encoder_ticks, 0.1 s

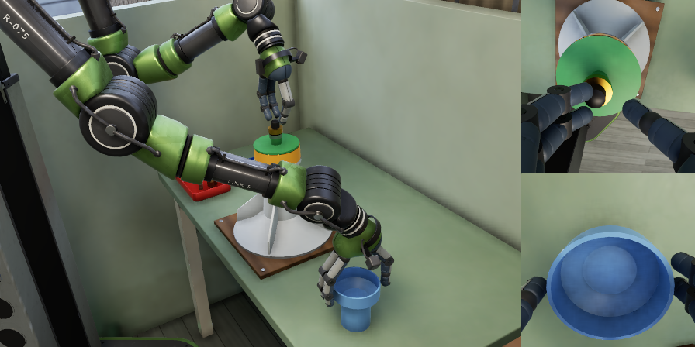R joints -5 26 41 21 -30 148, 647 -150 88, 0 0 -100, -93 -37 0, 104, tips 0 -61 145, 12 60 147, -12 60 147. L joints -1 2 115 31 -91 134, 497 154 326, -1 0 -100, 57 -82 0, 25, tips 0 21 145, 12 -21 148, -12 -21 149. Torso joints 758. Base. Camera 580 -921 759, -11 87 -47, 99 8 -8
1989,2348,2513,2292,1703,3736,104,0,-61,145,12,60,147,-12,60,147,2032,2075,3358,2404,1010,3573,25,0,21,145,12,-21,148,-12,-21,149,758,0,0,2048

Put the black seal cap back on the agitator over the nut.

1989,2348,2513,2292,1704,3735,104,0,-61,145,12,61,147,-12,59,147,2046,2061,3359,2412,1017,3555,24,0,21,145,12,-20,147,-12,-20,147,758,0,0,2048
